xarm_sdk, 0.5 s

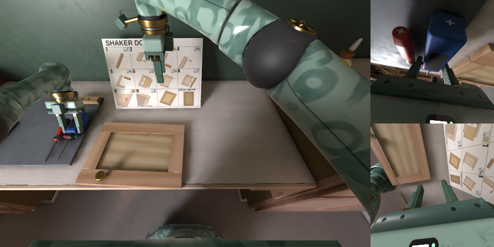R 572 77 1017, -1 0 -100, 100 1 -1, 45. L 501 458 806, -55 -1 -83, 1 -100 0, 49. Base. Head 0 53. Camera 180 0 1273, 60 0 -80, 0 -100 0
right.set_servo_cartesian([572.4, 77.2, 1016.7, -179.6, -0.2, 90.5])
right.set_gripper_position(351)
left.set_servo_cartesian([501.4, 458.4, 806.0, 180.0, 33.7, 0.8])
left.set_gripper_position(377)
base.move(0.0, 0.0, 0.0)
head.move(0.0, 52.8)

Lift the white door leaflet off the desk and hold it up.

right.set_servo_cartesian([572.1, 77.1, 1017.0, -179.7, -0.3, 90.5])
left.set_servo_cartesian([500.8, 457.9, 868.1, 179.9, 33.7, 0.8])
base.move(0.2, -0.1, 0.0)
